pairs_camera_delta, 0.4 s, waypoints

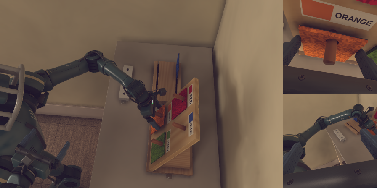R -292 145 1063, 33 -64 69, 93 32 -16, 110. L 74 101 1480, 46 58 67, -9 78 -62, 103. Base. Camera 1342, 2 -62 -79

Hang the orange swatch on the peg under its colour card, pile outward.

R: position x=+0 y=+0 z=+0 | L: position x=+10 y=+5 z=+5 rotation rx=+0.0 ry=+0.1 rz=-0.1 grip=-3 | base forward=+0 left=+0 turn_left=+0.0
